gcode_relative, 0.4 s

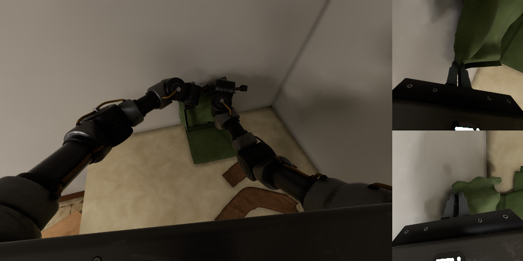R 755 -205 1059, 71 -21 -67, -71 -24 -67, 7. L 722 -3 1061, 69 11 -72, -71 -11 -70, 5. Base. Head -5 55. Camera 124 -6 1628, 57 -5 -82, -9 -100 0

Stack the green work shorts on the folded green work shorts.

T1 G91 G1 X-4.6 Y0.5 Z-26.8 A0.5 B-0.3 C0.1 S6.8
T2 G91 G1 X-4.7 Y0.4 Z-27.0 A0.1 B-0.6 C0.0 S0.0
